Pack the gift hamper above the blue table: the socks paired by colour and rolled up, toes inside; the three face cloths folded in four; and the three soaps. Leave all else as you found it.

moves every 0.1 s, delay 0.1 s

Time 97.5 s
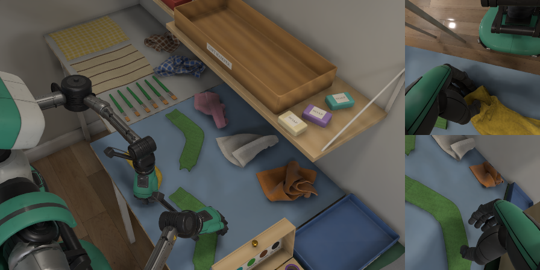C549 R506751377500600500575500566043t515518624i521575625m504576625r487576622l473578609e453692283 L458765425507583555510445583011t516461621i521436624m504434624r487434622l473432609e402711478

L499502499507500499500t500495499i500505499r500504500l500504500
L500502500506500499500
L500502501505500500500t500495499i500504499m500502500r500502500l500503500
L500502501503500500500r500502500
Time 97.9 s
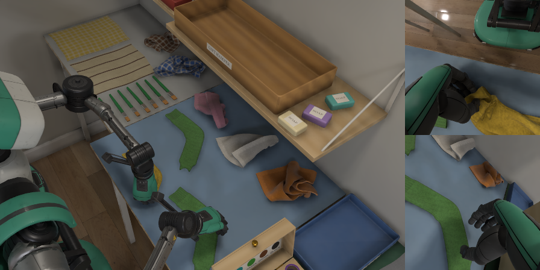C549 R506751377500600500575500566043t515518624i521575625m504576625r487576622l473578609e453692283 L458765425508579561509438578007t516460621i521439624m504438623r487438622l473436609e404709476

Lt500494498i500504499r500502500l500502500
Li500505499m500501500r500502500l500502500
hold
Lm500501501
Lt501493498i499505499m500502501r500501500
Ll500501500
Lt500492498i500506499r500502500
Lt500491497m500502499l500502500
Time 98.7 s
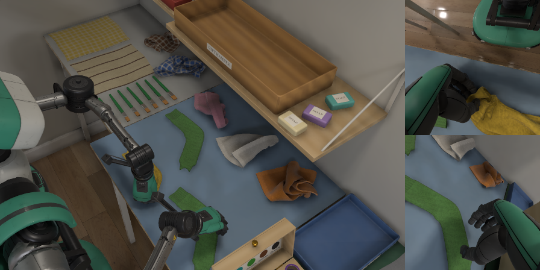C549 R506751377500600500575500566043t515518624i521575625m504576625r487576622l473578609e453692283 L458765425508578562509437577005t516460622i521440625m504441624r487443622l472441609e405709475

Li500507498m500503499r500502500
Lt500490497l500502500
hold
Li499507498r500501500
Li499508498m500503499l500501500
Lr500501500
Lt501489496m500504499r500501500
Li500508497r500501500l500501500
hold
L500500501i500509497r500501500
L500497502496499500500
L500494503492498501500
